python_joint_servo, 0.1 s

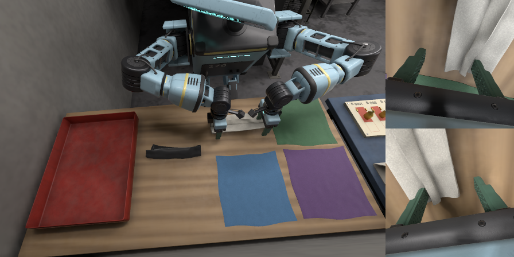R joints 143 28 -109 112 -76 76 -11, 452 -98 878, -1 0 -100, 100 0 -1, 76. L joints 140 31 -105 113 -79 79 -11, 454 107 880, 0 0 -100, -100 -1 0, 76. Torso joints 326. Base. Camera 863 -209 1597, -51 0 -86, 7 100 -4
right.servo_j([2.497, 0.495, -1.903, 1.960, -1.324, 1.318, -0.195])
right.gripper.move(0.076)
left.servo_j([2.442, 0.544, -1.834, 1.973, -1.372, 1.373, -0.187])
left.gripper.move(0.076)
torso.move(0.326)
base.move(0.000, 0.000, 0.000)

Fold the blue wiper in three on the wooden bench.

right.servo_j([2.499, 0.495, -1.899, 1.948, -1.318, 1.325, -0.206])
left.servo_j([2.442, 0.541, -1.831, 1.961, -1.368, 1.378, -0.195])
